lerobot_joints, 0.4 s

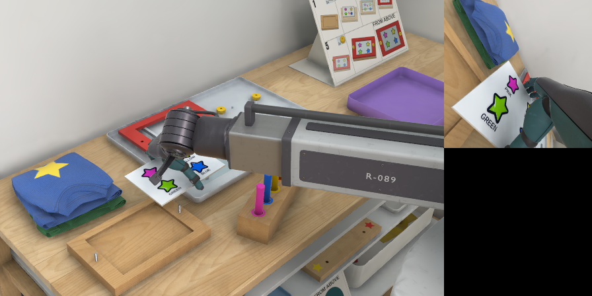R joints -26 85 76 -41 -64 28, 656 164 93, -1 -46 -89, 100 0 -1, 93, tips 15 -24 116, 22 118 110, 4 116 116, -12 114 114, -29 108 94. Torso joints 590. Base. Camera -115 811 842, 58 -59 -56, -70 -72 3
{"j1.pos": -25.9, "j2.pos": 84.8, "j3.pos": 76.5, "j4.pos": -40.8, "j5.pos": -64.4, "j6.pos": 28.2, "grip.pos": 100, "thumb_x.pos": 14.7, "thumb_y.pos": -24.0, "thumb_z.pos": 115.8, "index_x.pos": 21.6, "index_y.pos": 118.0, "index_z.pos": 110.1, "middle_x.pos": 4.3, "middle_y.pos": 116.3, "middle_z.pos": 115.7, "ring_x.pos": -12.3, "ring_y.pos": 114.3, "ring_z.pos": 114.1, "little_x.pos": -28.6, "little_y.pos": 108.1, "little_z.pos": 93.6, "t1.pos": 589.6, "forward.pos": 0.0, "left.pos": 0.0, "turn_left.pos": 0.0}

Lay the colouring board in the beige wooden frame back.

{"j1.pos": -31.6, "j2.pos": 85.4, "j3.pos": 61.4, "j4.pos": -42.2, "j5.pos": -69.4, "j6.pos": 32.3, "grip.pos": 100, "thumb_x.pos": 13.7, "thumb_y.pos": -23.0, "thumb_z.pos": 116.1, "index_x.pos": 21.4, "index_y.pos": 113.6, "index_z.pos": 112.4, "middle_x.pos": 4.3, "middle_y.pos": 113.6, "middle_z.pos": 116.5, "ring_x.pos": -12.9, "ring_y.pos": 113.7, "ring_z.pos": 114.2, "little_x.pos": -28.6, "little_y.pos": 107.9, "little_z.pos": 93.7, "t1.pos": 589.6, "forward.pos": 0.0, "left.pos": 0.1, "turn_left.pos": 0.0}
